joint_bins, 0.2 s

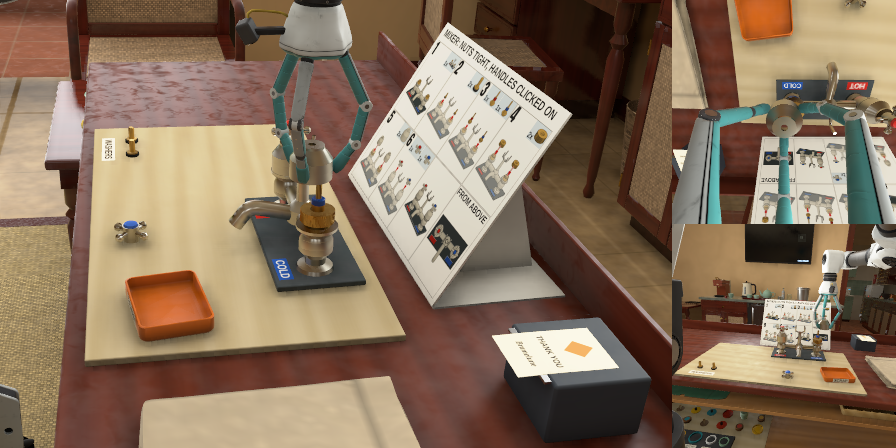R joints 64 49 -58 62 -111 92 132, 628 -400 181, 1 0 -100, 57 82 0, 48, tips 0 -30 199, 27 16 199, -27 15 199. Torso joints 434. Base. Camera 298 -1375 626, 31 83 -45, 94 -33 6

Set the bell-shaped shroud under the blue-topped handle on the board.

113 142 131 135 133 118 141 49 128 128 128 128 128 128 128 128 128 128 128 128 128
